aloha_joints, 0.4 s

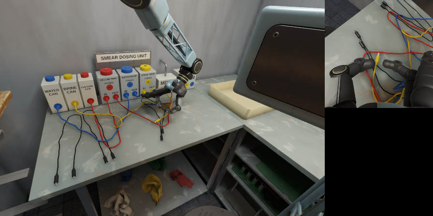R joints -15 93 -48 101 -77 -91 68, 580 -68 878, 1 66 -75, 94 25 24, 18, tips 0 -22 158, 30 121 160, 0 20 160, -30 125 157. Torso joints 802. Camera 119 391 1332, 59 -58 -56, -67 -74 7
[-0.260, 1.619, -0.842, 1.769, -1.352, -1.595, 1.185, 0.12, 0.000, -0.022, 0.158, 0.030, 0.121, 0.160, 0.000, 0.020, 0.160, -0.030, 0.125, 0.157, 0.802]

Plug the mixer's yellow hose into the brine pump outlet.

[-0.254, 1.632, -0.860, 1.726, -1.378, -1.609, 1.156, 0.12, 0.000, -0.022, 0.157, 0.030, 0.125, 0.157, 0.000, 0.020, 0.160, -0.030, 0.124, 0.157, 0.802]
